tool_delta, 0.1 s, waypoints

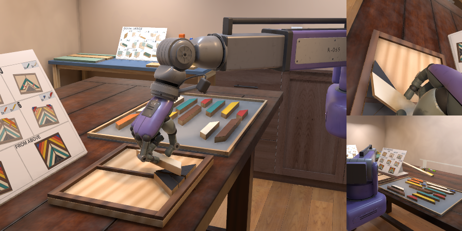R -22 335 845, 22 96 18, -73 28 -62, 3, tips 18 30 105, 18 63 105, 7 33 70, -8 28 65, -17 31 56. Base. Camera 392, 0 27 96, 100 -1 0

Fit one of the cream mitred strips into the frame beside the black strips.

R535545497500509533497t500508495i501491496m500500500r500500498l500500501 B500499500
